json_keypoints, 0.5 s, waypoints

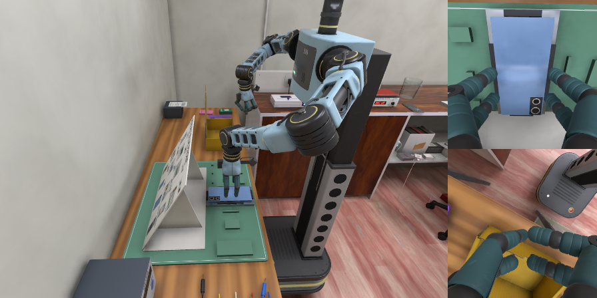R 271 -291 141, -12 -7 -99, -51 86 0, 0, tips 1 0 133, 19 13 106, -19 13 105, -19 -12 105. L 391 223 64, 0 0 -100, -1 100 0, 60, tips 19 38 131, 19 -38 131, -19 -39 131, -19 38 131. Base. Camera 458 913 676, -5 -84 -54, -100 5 2
{"right": {"points": [285.5, -282.2, 259.5, 275.8, -299.7, 140.8, 265.7, -282.4, 140.8], "thumb": [0.9, 0.0, 132.6], "index": [18.6, 13.0, 105.9], "middle": [-18.6, 12.5, 105.4], "ring": [-18.6, -12.4, 105.2]}, "left": {"points": [390.9, 222.6, 183.9, 390.8, 262.4, 63.9, 391.2, 182.6, 63.9], "thumb": [18.7, 38.1, 131.0], "index": [18.6, -37.9, 131.1], "middle": [-18.6, -38.5, 131.1], "ring": [-18.6, 38.3, 131.3]}, "base": [0.0, 0.0, 0.000]}

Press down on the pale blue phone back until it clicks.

{"right": {"points": [285.7, -283.0, 259.1, 276.6, -299.9, 140.3, 266.5, -282.6, 140.3], "thumb": [0.8, -0.1, 132.6], "middle": [-18.6, 13.0, 105.2], "ring": [-18.6, -11.9, 105.7]}, "left": {"points": [360.1, 251.7, 250.7, 359.4, 307.3, 130.3, 361.0, 194.7, 131.0], "thumb": [18.7, 54.1, 131.0], "index": [18.6, -54.9, 131.1], "middle": [-18.6, -54.5, 131.1], "ring": [-18.6, 54.3, 131.3]}, "base": [0.0, -0.2, -0.001]}
